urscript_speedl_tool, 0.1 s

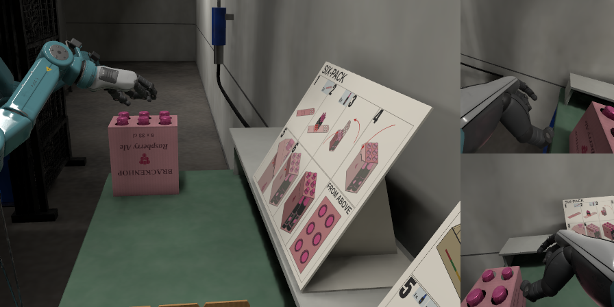R -227 242 1110, 29 66 69, 96 -14 -26, 44, tips 15 6 120, 16 88 121, 6 44 74. L -292 322 1429, 56 64 -53, -69 0 -72, 44, tips 15 -6 120, 15 -87 121, 6 -43 74. Base. Camera 540, 0 33 94, 100 -2 0

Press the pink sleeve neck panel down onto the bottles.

halt
